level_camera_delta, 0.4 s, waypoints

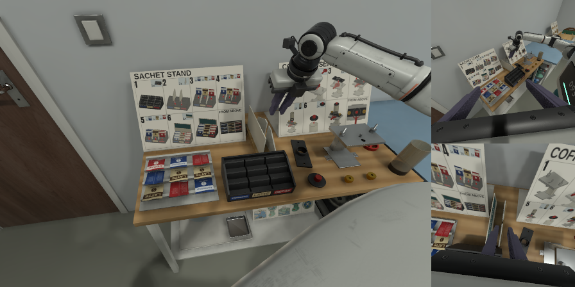R 210 380 553, -5 94 34, 99 0 14, 25. L -211 107 94, 47 53 70, 85 -7 -52, 128. Base. Camera 569, 0 70 72, 100 0 0

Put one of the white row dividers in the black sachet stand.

R498601503500501500500 L500500500 B500500500
